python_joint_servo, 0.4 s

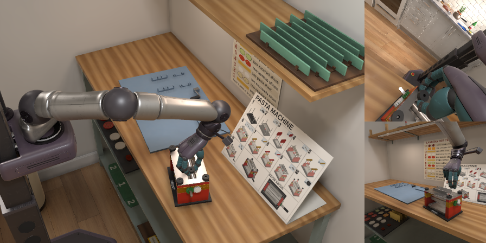R joints 51 71 50 61 126 -105 -5, 482 -298 175, 0 0 -100, -100 -2 0, 17, tips 15 31 124, 24 63 125, 7 63 125, -10 43 56, -22 42 50. Torso joints 842. Base. Camera -5 -1222 1290, 33 68 -65, 89 -45 -1
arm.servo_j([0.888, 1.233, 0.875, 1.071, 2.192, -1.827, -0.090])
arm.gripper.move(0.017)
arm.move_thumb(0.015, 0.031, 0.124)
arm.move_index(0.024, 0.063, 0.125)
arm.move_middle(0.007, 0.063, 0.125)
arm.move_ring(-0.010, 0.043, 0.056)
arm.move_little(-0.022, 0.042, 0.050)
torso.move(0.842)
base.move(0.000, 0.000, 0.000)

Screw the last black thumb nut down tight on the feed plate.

arm.servo_j([0.892, 1.232, 0.874, 1.072, 2.191, -1.826, -0.092])
arm.gripper.move(0.002)
arm.move_thumb(0.016, 0.045, 0.119)
arm.move_index(0.023, 0.056, 0.123)
arm.move_middle(0.006, 0.055, 0.122)
arm.move_little(-0.021, 0.042, 0.051)
base.move(0.061, 0.092, 0.000)
